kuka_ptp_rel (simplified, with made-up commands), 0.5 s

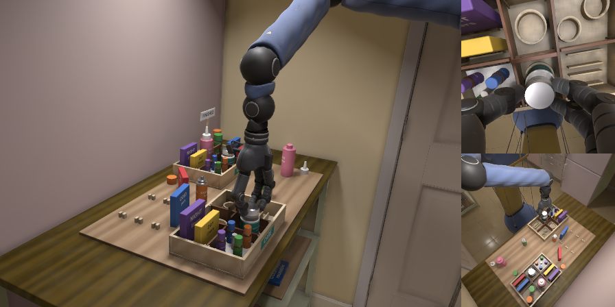R joints 102 29 -124 118 -61 -4 -81, 630 -116 121, 0 0 -100, -24 -97 0, 35, tips 0 -29 176, 15 28 178, -15 29 178. Torso joints 854. Base. Camera 330 689 568, 39 -86 -34, -90 -43 5

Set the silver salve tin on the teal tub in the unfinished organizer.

PTP_REL {A1 -0.96, A2 0.11, A3 -0.27, A4 -0.48, A5 0.36, A6 -1.06, A7 0.71}
GRIP(19.7)
